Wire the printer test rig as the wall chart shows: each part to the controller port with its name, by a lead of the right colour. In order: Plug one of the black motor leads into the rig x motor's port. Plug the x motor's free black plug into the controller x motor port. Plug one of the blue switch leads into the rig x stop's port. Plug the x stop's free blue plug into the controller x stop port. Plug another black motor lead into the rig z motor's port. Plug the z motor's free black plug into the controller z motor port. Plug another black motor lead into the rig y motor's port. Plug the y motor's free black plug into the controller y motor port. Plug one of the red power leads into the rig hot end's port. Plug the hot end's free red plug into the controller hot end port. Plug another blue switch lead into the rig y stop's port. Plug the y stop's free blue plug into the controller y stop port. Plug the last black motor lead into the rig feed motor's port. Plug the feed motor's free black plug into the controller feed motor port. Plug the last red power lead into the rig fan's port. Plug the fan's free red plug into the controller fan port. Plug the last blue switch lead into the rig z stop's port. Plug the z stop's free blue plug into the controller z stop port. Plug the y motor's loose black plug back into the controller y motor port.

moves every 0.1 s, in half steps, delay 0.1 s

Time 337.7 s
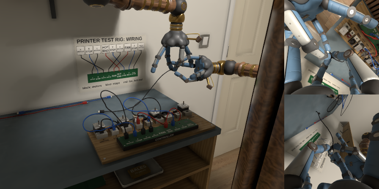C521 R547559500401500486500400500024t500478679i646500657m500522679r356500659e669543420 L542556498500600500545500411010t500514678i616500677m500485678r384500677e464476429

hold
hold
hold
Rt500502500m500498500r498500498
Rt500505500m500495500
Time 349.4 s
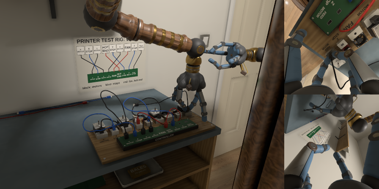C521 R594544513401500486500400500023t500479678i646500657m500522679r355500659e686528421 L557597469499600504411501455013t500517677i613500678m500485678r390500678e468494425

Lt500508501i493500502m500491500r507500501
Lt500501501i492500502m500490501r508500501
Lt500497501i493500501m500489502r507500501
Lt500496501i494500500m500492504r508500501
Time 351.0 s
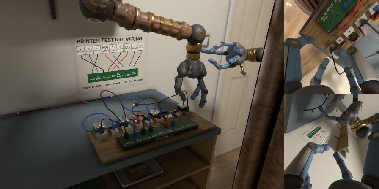C521 R594544513401500486500400500023t500479678i646500657m500522679r355500659e686528421 L557582468500600502411501455030t500524679i585500679m501475679r415500679e464487426

L496442504498498500500
L484424516500494500500e490458506
L467406527500488500500e480446504
L441412545500476500500e470452497
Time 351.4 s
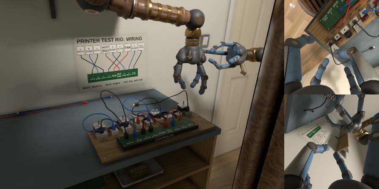C521 R594544513401500486500400500023t500479678i646500657m500522679r355500659e686528421 L554567472500600501412501452030t500524679i585500679m501475679r415500679e462480427

L427430555498468500500e466466491
L435450547498472500500e474478492
L455468531500480500500e490486498
L478486514
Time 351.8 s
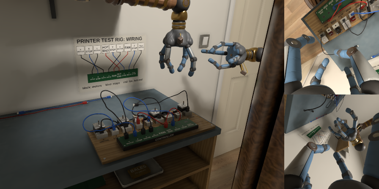C521 R594544513401500486500400500023t500479678i646500657m500522679r355500659e686528421 L541553482501600500424501435030t500524679i585500679m501475679r415500679e454472425

hold
L500498498
hold
hold
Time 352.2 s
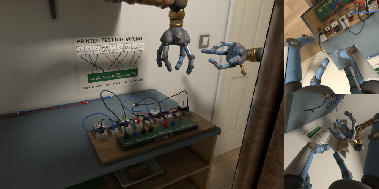C521 R594544513401500486500400500023t500479678i646500657m500522679r355500659e686528421 L539552483500600500425500434030t500524679i585500679m501475679r415500679e453471424

hold
L476502496500514500500t500495500i557500483m499506499r443500483
L448506495500534500500t500492496i559500481m499513494r441500481
L420510495500554500500t500498500i549500478m500503500r451500478e450500473
L404514492500570500500t500497499i516500488m500505498r484500488e443496467
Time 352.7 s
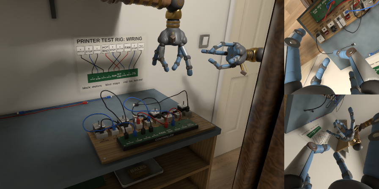C521 R594544513401500486500400500023t500479678i646500657m500522679r355500659e686528421 L532553483500600500414500448016t500518677i637500665m500483677r363500665e445471420

L404516494500576500500t500503502i505500495m500497502r495500495e447496467
L412520496500578500500t500495497i502500498m500508496r499500499e453502467
L430534499500578500500t500502501i502500498m500497502r498500498e468512475
L446552503500580500500t500496498i502500498m500506497r498500498e484518486
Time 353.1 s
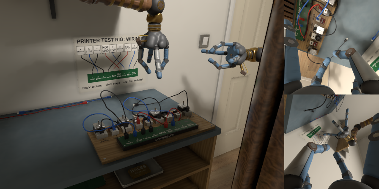C521 R594544513401500486500400500023t500479678i646500657m500522679r355500659e686528421 L511558483501600500400501505013t500517677i642500661m500485676r357500661e434471413

L462572509500580502500t500489494i499500500m500516490r501500501e502530496
L476588516502580502500t500481489i495500504m500526482r506500504e516538504
L479590528502578500500t500488493i493500505m500517489r508500506e526540510
L473578544502572500500t500510506i504500497m500486509r494500495e534536517
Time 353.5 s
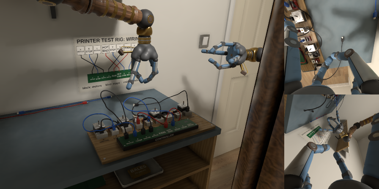C521 R594544513401500486500400500023t500479678i646500657m500522679r355500659e686528421 L504575486500600499422501563000t500509673i636500666m500495670r362500664e436478413

L471566551502566500500t500511506i509500493m500485509e540530521
L473546550502552500500i510500492
L479528540502538500500
L488512520504520500500t500500501i505500496m500498501
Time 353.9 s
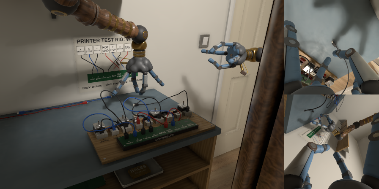C521 R594544513401500486500400500023t500479678i646500657m500522679r355500659e686528421 L498588497500600498458502591018t500520679i641500662m500482678r356500659e443483416

L498502504t500499500
hold
Li503500497
hold
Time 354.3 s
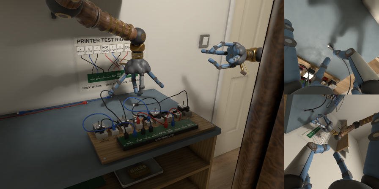C521 R594544513401500486500400500023t500479678i646500657m500522679r355500659e686528420 L497589499500600499463501593019t500519679i644500659m500481679r355500659e443484416

Li501500499
L500502496t500502500m500499500
L500516496
L498532496
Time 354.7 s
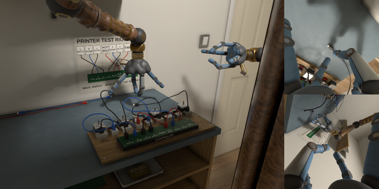C521 R594544513401500486500400500023t500479678i646500657m500522679r355500659e686528421 L497590499500600500462500593020t500520679i646500657m500480679r355500659e443484416

L498538496500502500500
L498536496
L500538496
L500536498e520518504
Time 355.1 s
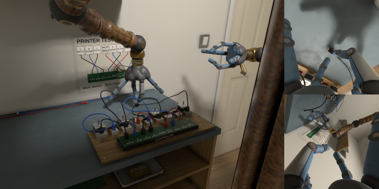C521 R594544513401500486500400500023t500479678i646500657m500522679r355500659e686528421 L497599499500600499463501593022t500521679i646500657m500480679r355500659e445489416

L500528496
L500518498
L498510496
L498504498
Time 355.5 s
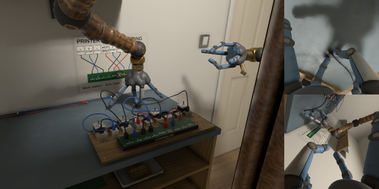C521 R594544513401500486500400500023t500479678i646500657m500522679r355500659e686528421 L497605499500600499463501593022t500521679i646500657m500480679r355500659e448492416

L498502498
hold
Lm500499500
hold
Lt500497500m500503500
Lt500496500m500505500
L498502496t500496500
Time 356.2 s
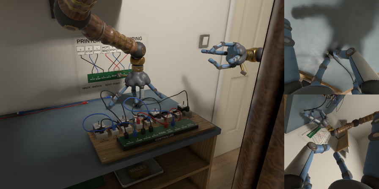C521 R594544513401500486500400500023t500479678i646500657m500522679r355500659e686528421 L497605499500600499463501593019t500519679i646500657m500481679r355500659e448493416

Lt500495500m500505500
Lt500496500m500505500
Lt500496500m500505500
Lt500499499m500503498
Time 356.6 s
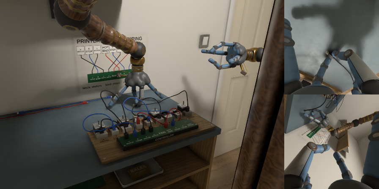C521 R594544513401500486500400500023t500479678i646500657m500522679r355500659e686528421 L497605499500600499463501593009t500515679i646500657m500486679r355500659e448493416

Lt500495497i496500504m500508495r501500501
Lt500491494i493500506m500513491r505500504
L500500496t500491494i493500506m500514491r509500507
L500500496t500491495i492500506m500514492r509500507
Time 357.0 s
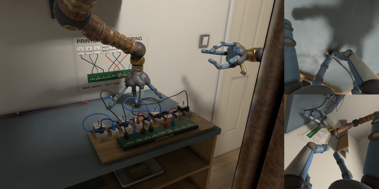C521 R594544513401500486500400500023t500479678i646500657m500522679r355500659e686528421 L497605499500600500463501593007t500514678i643500660m500487678r357500660e448493416

Li492500506m500513493r508500506
Li492500506r508500505
Li492500505r508500505
Li492500505r508500505
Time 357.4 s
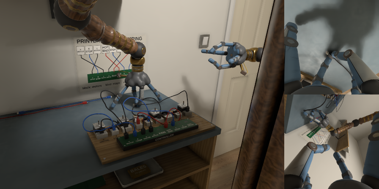C521 R594544513401500486500400500023t500479678i646500657m500522679r355500659e686528421 L497606499500600500463500593007t500514678i634500668m500487678r368500668e448493416

L498496496t500489494i493500504m500517490r508500505
L498488496t500484491i492500504m500523485r507500504
L500472496500498500500t500483490m500524484
L504444488500490500500i494500503
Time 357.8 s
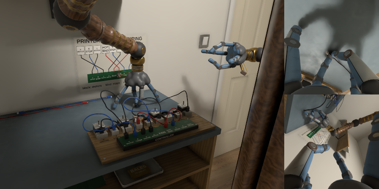C521 R594544513401500486500400500023t500479678i646500657m500522679r355500659e686528421 L497605499500600499463501593006t500513678i624500673m500487678r377500674e448493416

L512420476500478500500i494500503r503500501
L521412456500460500500e462484481
L529410441500444500500e460488477
L531404441500436500500r503500501
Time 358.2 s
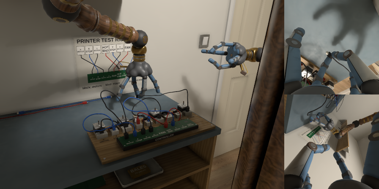C521 R594544513401500486500400500023t500479678i646500657m500522679r355500659e686528421 L500587492500600501442500582006t500513678i617500677m500487678r382500676e437486411

L529398451498436500500
L529406469496430498500e494470504
L530420485498424498500e508478512
L528444499498420500500e518488516
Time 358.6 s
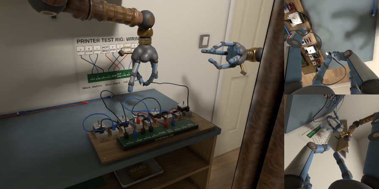C521 R594544512401500486500400500023t500479678i646500657m500522679r355500659e686528421 L506568484500600501412499548006t500513678i616500677m500487678r384500677e433481410

L524468502498418500500e522500516
L514486502498418498500e516508510
L502496498498418498500
L498498496500420500500
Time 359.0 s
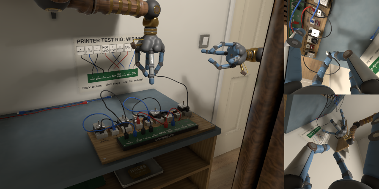C521 R594544513401500486500400500023t500479678i646500657m500522679r355500659e686528421 L511560484500600500401500487006t500513678i616500677m500487678r384500677e435480412

L500496496500420500500
L506494500500420500500e514514506
L514486504500420500500
L528476509500418500500e526498518
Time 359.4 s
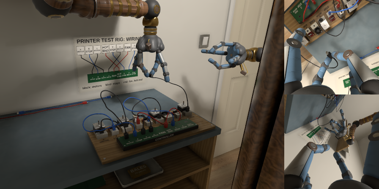C521 R594544513401500486500400500023t500479678i646500657m500522679r355500659e686528421 L512559485500600500433500426006t500513678i616500677m500487678r384500677e437484412

L540468513500418500500e533482529
L544460515500420500500e537480531
R496498494 L544460515500420500500e541488529
R476500484 L542462515500420500500e542496525
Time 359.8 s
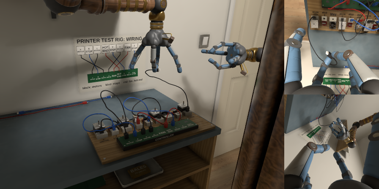C521 R594544513401500486500400500023t500479678i646500657m500522679r355500659e686528421 L519553488500600500482499402006t500513678i616500677m500487678r384500677e443482417

R451504471 L538466513502424500500e538494523
R425508457 L526474508502442500500
R409510448e480530480 L514484504500462500500
R399508448e480528484 L506492500500480500500
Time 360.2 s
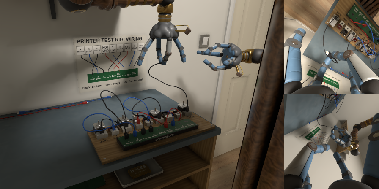C521 R584545507401500486500400500023t500479678i646500657m500522679r355500659e684532417 L528546491500600500537500407006t500513678i616500677m500487678r384500677e450480421

R399508452e476526492
R395506462e470524505
R394502474e466520519
R410498484e468516523
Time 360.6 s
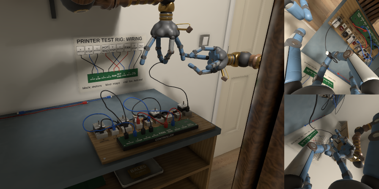C521 R558547497401500486500400500023t500479678i646500657m500522679r355500659e677539415 L529545492500600499545500411006t500513678i616500677m500487678r384500677e451480422

R428498487e474512522 L498498496
R428498487e474510524
R424498487e470512525
R438498489e474510522
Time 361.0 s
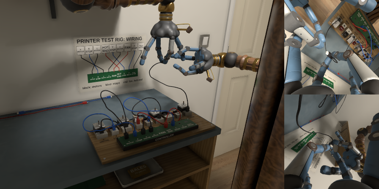C521 R543547495401500486500400500023t500479678i646500657m500522679r355500659e673541419 L528545492500600499545500410006t500513678i616500677m500487678r384500677e451480422

R460498493e482506516 L500498496500498498500
R480498496 L500498496
R492498496
R498498496
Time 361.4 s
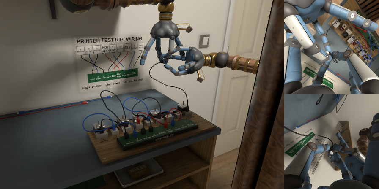C521 R533547494401500486500400500023t500479678i646500657m500522679r355500659e669542422 L528545492500600499545499411006t500513678i616500677m500487678r384500677e451480422

hold
hold
R500500496t500502501m500497500
R502500496t500504501m500495500
R502498496m500494500
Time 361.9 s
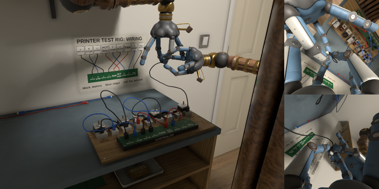C521 R533547493401500486500400500023t500479679i646500657m500521679r355500659e669543421 L529545491500600499545499411006t500513678i616500677m500487678r384500677e451480422

Rt500506500m500494500
R500498496t500506500m500494500
Rt500506499m500496499
Rt500505496i499500501m500491494r499500499
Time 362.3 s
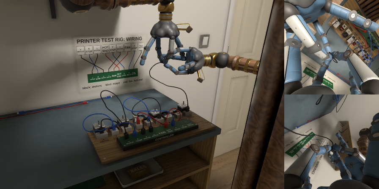C521 R534547493401500486500400500012t500484680i646500657m500516680r355500659e669543421 L528545491500600499545499411006t500513678i616500677m500487678r384500677e451480422

Rt500514490i495500505m500477485r502500502
Rt500522484i493500506m500466475r506500505
Rt500524484i492500507m500465474r509500507 L498498498
Ri491500507r509500507
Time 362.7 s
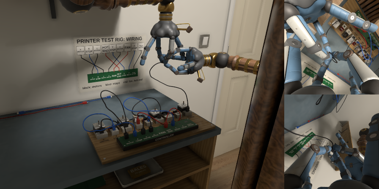C521 R533547493401500486500400500009t500486678i642500661m500514679r358500661e669543421 L529545491501600499545499411006t500513678i616500677m500487678r384500677e451480422

Ri493500505r506500505
Ri494500504r503500502 L498498496502500500500t500488492m499518489
Rt500522485i495500503 L496498496506500492500t500496498m500506497
Ri495500503r502500501 L494500494510500480500t500501500m500499500
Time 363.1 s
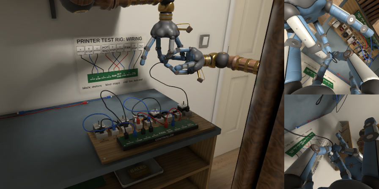C521 R533547493401500486500400500008t500486678i632500669m500514679r369500670e669543421 L529545492501600500545500411006t500513678i616500677m501487678r384500677e451480422

Ri494500504r503500502 L490502494519500462500t500501500m500499500
Ri494500503r504500502 L488502492527500446500t500502500m500498500e414588408
L486504490531500439500t500502499m500498499e418612384
L488504492533500437500t500503499m500497499e434618375
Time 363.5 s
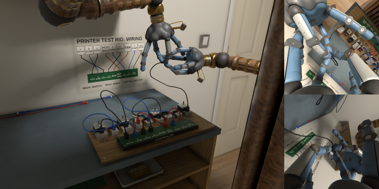C521 R534547493401500486500400500008t500486678i625500673m500514678r373500672e669542421 L528546491526596513545500411010t500515678i616500677m501485679r384500677e437493409

Ri496500502r504500502 L492506492531500439500t500502500e460618377
Ri495500502r505500502 L494504494529498443500i510500495m500497501r490500495e490620384
L496506494527498444500t500501501i517500491r481500489
Ri496500502r505500502 L494508496527500446500t500501501i523500486m499498501r480500488
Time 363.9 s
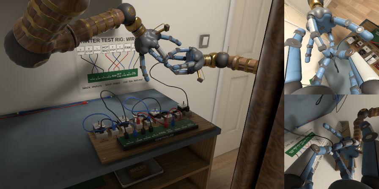C521 R533547493401500487500400500008t500486678i620500675m500514678r378500674e669542421 L528546491564570532545500411016t500518678i618500676m501483678r383500676e427518382

Rr505500502 L494508496527500446500r481500487
L494508496527498448500t500501500i511500491r487500491
L496510498527498448500i507500494r491500493
L498508498525498454500i506500495e585570456
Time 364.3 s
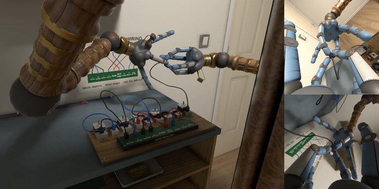C521 R534547493401500486500400500008t500486678i616500677m500514678r383500676e669542421 L527547491584533543545500411019t500519679i640500663m500481679r358500661e440543362

L500506498519498466500
L498504498510498478500
hold
hold
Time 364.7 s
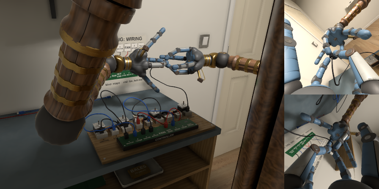C521 R534547493401500486500400500008t500486678i616500677m500514678r384500677e669542421 L528547491589504546546500411019t500520679i646500658m500481679r355500658e454554355

hold
hold
Lt500495500m500504500
hold
Lt500495500m500505500
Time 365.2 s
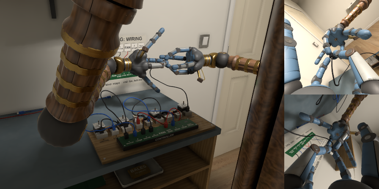C521 R534547493401500486500400500008t500486678i616500677m500514678r384500677e669542421 L527547491589503546546500411018t500519679i646500658m500481679r354500658e455554354

Lt500495500m500505500
Lt500501500m500505500
Lt500499499m500502499
Lt500487492i498500502m500519488r503500503
